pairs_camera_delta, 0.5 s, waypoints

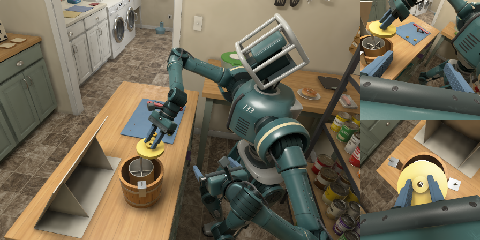R -116 91 955, -51 85 11, -67 -47 57, 32. L 109 147 782, -25 -27 93, 96 -18 20, 110. Base. Camera 1772, 6 -80 -60

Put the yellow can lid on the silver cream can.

R: position x=-36 y=+43 z=-11 rotation rx=-0.2 ry=-0.2 rz=+0.1 grip=-32 | L: position x=+0 y=+0 z=+0 | base forward=+0 left=+0 turn_left=+0.0
